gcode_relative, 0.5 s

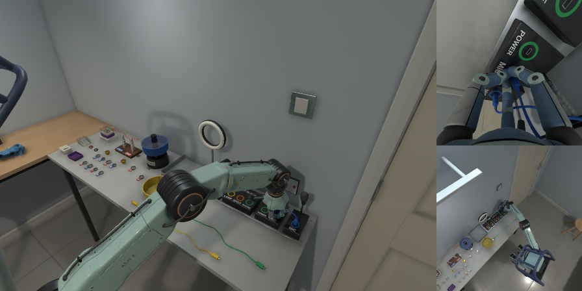R 639 -238 57, 21 -3 -98, 98 2 21, 1, tips 0 -5 146, 9 1 147, -11 0 148. Base. Camera -34 -437 818, 68 49 -54, 58 -82 -1

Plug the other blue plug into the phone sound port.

G91 G1 X0.3 Y0.3 Z8.7 A-0.1 B-2.1 C0.0 S29.3
M100 (thumb) 0.0 -11.3 -0.1
M100 (index) 11.8 7.2 0.3
M100 (middle) -13.1 8.8 -0.3
